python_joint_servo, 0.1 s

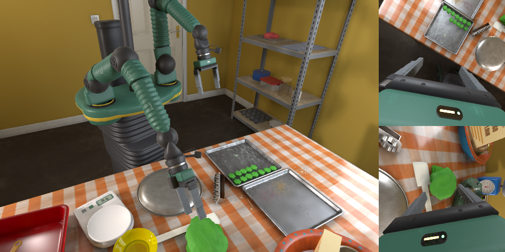R joints -2 55 -2 84 -64 5 -15, 728 -222 852, 62 -10 -78, 77 -15 63, 93. L joints -4 -16 -8 135 -1 44 -4, 373 223 1060, 29 0 -96, 0 -100 0, 110. Torso joints 623. Base. Camera 1084 -582 1484, -63 59 -51, 68 73 0
right.servo_j([-0.031, 0.967, -0.041, 1.467, -1.124, 0.089, -0.267])
right.gripper.move(0.093)
left.servo_j([-0.061, -0.287, -0.146, 2.362, -0.021, 0.769, -0.070])
left.gripper.move(0.110)
torso.move(0.623)
base.move(0.000, 0.000, 0.000)

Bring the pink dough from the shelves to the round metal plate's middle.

right.servo_j([-0.016, 0.836, -0.008, 1.592, -1.132, 0.109, -0.260])
right.gripper.move(0.110)
left.servo_j([-0.061, -0.288, -0.145, 2.361, -0.021, 0.770, -0.069])
